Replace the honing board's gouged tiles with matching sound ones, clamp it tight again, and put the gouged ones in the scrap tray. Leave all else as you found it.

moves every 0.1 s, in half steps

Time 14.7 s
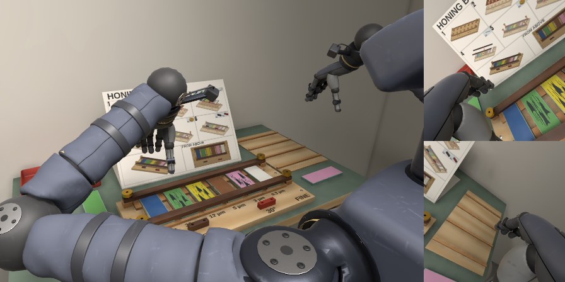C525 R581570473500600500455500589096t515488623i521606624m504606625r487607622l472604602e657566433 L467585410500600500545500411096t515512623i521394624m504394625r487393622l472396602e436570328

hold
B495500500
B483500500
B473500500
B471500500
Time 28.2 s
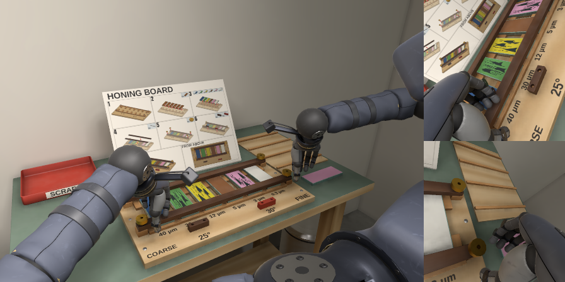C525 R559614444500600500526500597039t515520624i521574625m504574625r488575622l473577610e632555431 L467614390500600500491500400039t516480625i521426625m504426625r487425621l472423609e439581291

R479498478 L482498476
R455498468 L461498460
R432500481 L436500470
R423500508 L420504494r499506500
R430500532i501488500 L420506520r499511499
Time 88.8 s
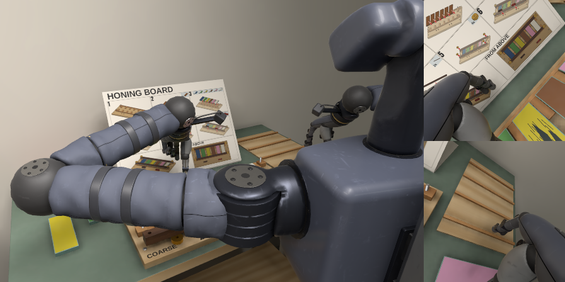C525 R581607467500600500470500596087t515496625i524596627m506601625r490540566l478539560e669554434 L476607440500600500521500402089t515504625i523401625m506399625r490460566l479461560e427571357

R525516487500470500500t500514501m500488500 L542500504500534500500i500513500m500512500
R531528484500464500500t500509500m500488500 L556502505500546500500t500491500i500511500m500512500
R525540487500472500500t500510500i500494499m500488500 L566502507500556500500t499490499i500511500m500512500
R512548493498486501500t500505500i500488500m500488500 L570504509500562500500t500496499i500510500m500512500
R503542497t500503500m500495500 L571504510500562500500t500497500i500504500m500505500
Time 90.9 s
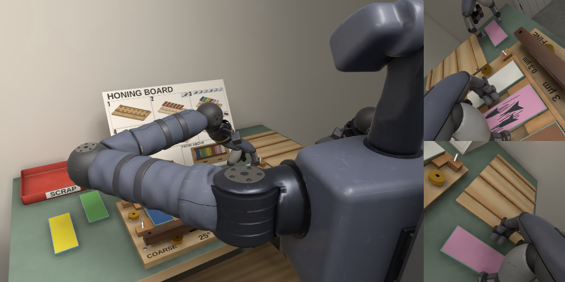C525 R587622463500600500449500586052t515513625i524580625m507580625r490540566l479539560e679564428 L519617445500600500413500450050t515486624i523421626m506421625r490460566l478461559e436578385

R500528500 L500524500
R500518500 L500514500
hold
hold
Rt500504500i500496500m500496500 Lt500496500i500504500
Rt500505500i500495500m500495500 Lt500495500i500505500
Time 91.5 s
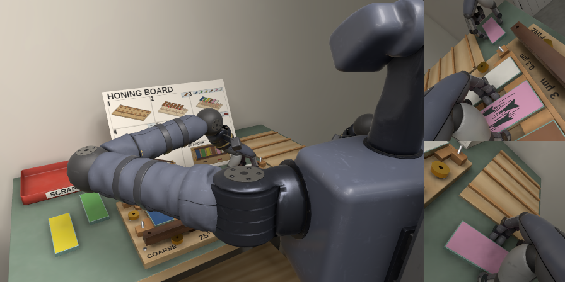C525 R587626463500600500449500586053t515513625i524581625m507581625r490540566l479539560e679566428 L519620445500600501413500450049t515486624i523421626m506422625r490460566l478461559e436579385

Rt500505500i500495500 Lt500499500
Rt500500499i500499500m500501500 Lt500495500i500502500m500502500
Rt500507499i500497500m500497499r500500499l500500499 Lt501488498i500505499m500506499r500499498l501500498
Rt501515497i499493499m500493498r500500497l500500497 Lt501480496i499509498m500509498r500500497
R500498500t501521496i499490498m499490497 L500498500t501479496i499510498m500509498l501500497
R500484500m499490498r500500497 L500484500t501479496i499511498m500510498r500500497
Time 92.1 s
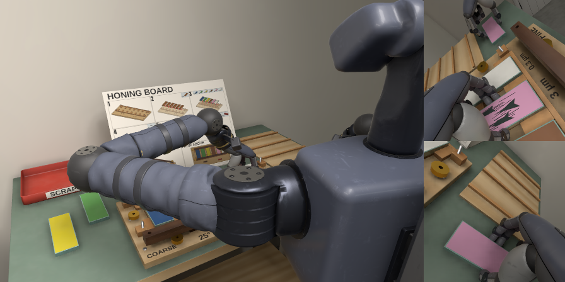C525 R587626463500600500450500586045t515517624i524577625m506577625r490540563l479539557e679566428 L519620445500600500413500450045t515483624i523423625m506423625r490460563l479461557e436579385

R499464498t501520497i499489499m499489498r500500497l501500498 L499466498r500500497l500500498
R492440496500496500500l501501498 L485446492500494500500r500500497l500500498
R479426494500486500500r500500497l501501498 L464438478500488500500r500500497l500500498
R449432486500466500500t502521496i499490498r500500497l500500498e474462516 L432456463500480500500
R420448476500448500500e460464531 L403480451500474500500t502479496r500499497l500499498
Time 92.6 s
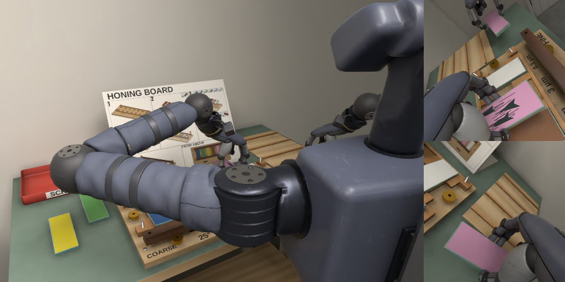C525 R580611461500600500435500576045t515516624i523576626m506576625r490540560l479540554e677559429 L509608439500600500420500440045t515483624i524423625m506423625r491460559l479460554e432575376

R406472472500440500500r500501497l500500498e444476542 L393494444499470498500
R403490472500436500500e438490547 L391498442500468500500
R403500472500434500500e429498549 L394500443498468501500r499499499l500499498
R404500473501436502500t501521496r500501499l500501499e421504549 L394500443498470501500
R402500473500436503500e416510547 L393500444500470500500
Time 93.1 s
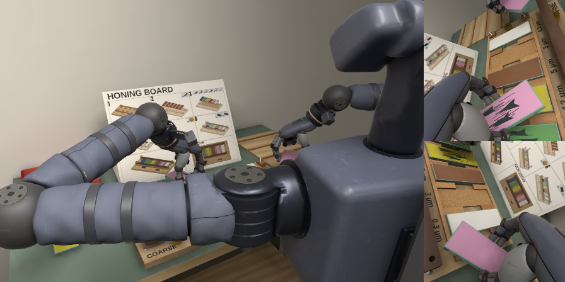C525 R553608454501600501403501526045t515516624i523576625m506576625r490541557l479541552e658556442 L479608424500600500440500420045t515483624i524423625m506423625r490459557l478459551e427573339

R402498473498434501500 L393498444500468500500r500498499
R403500472500434500500r499501499l500501499 L393500444498468501500e531496393
R404500473501436502500 L393498444498468501500e535502402
R406500475501438502500 L393498444500468500500
R413502474500440500500 L393498444500470500500
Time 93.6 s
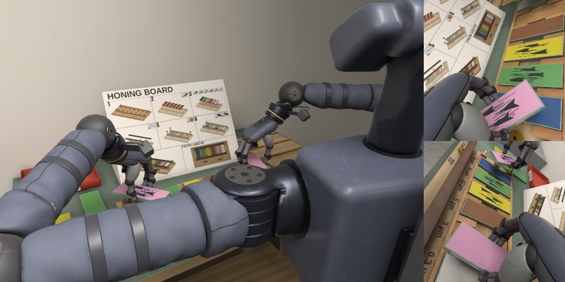C525 R527608447501600500406501466045t515516624i523576625m506576625r490542556l478542551e630562452 L449608409500600501467501406045t515483624i524423625m506423625r490457556l478459551e436571310

R435518479500454500500 L393498444498470501500
R458534488501472502500 L391500451498468501500
R483538496500488503500e477522501 L389498471500464500500e511502483
R497530500 L388498497500460500500
R501516502 L393498535498460501500
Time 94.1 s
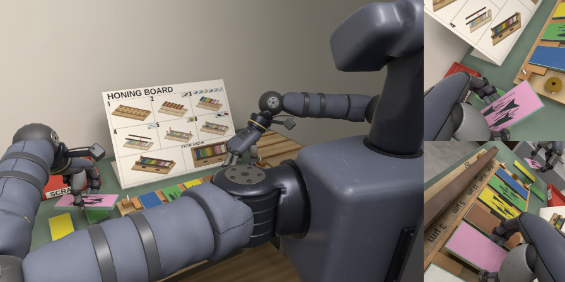C525 R519616444500600500414500450045t515516624i523576625m506576625r490542556l478542551e617569453 L419608401501600500500500400045t515483624i524423625m506423625r490457556l478459551e441570301

L404498565498462501500
L418498589500466503500
L427498600500468503500
L431498605501468502500
L431498605503468503500
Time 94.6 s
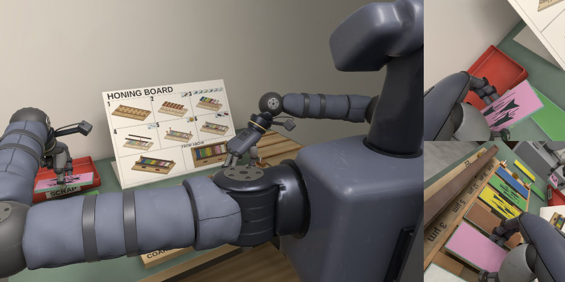C525 R519617445500600500413500450045t515516624i523576625m506576625r490542556l478542551e617570453 L397609425501600500531499405045t515483624i524423625m506423625r490457556l478459551e430571325

L434498602501468504500
L439500596501470502500
L455512574501478502500
L472526550500486503500
L488530526
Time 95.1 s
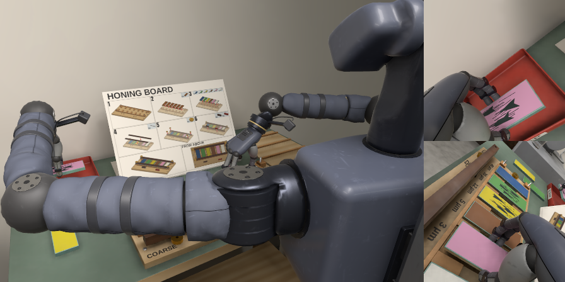C525 R519617445500600500413500450045t515516624i523576625m506576625r490542556l478542551e617570453 L384612443501600499549499413045t515483624i524423625m506423625r490457556l478459551e427575350

R502498499 L499526511503498503500
Rt500521496r500501500 L504514502
L503502500
hold
hold
hold
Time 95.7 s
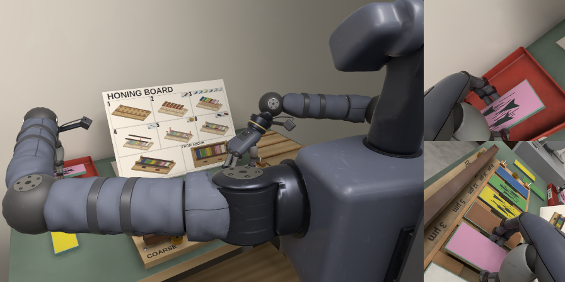C525 R519617445500600500413500450045t514517624i523576625m506576625r490543556l478542551e617570453 L384616445499600500550501413045t515483624i524423625m506423625r490457556l478459551e427575350

hold
L503496500
hold
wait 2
R500506497501500502500 L499510498498500501500
R502516496503502503500 L497524500497500503500
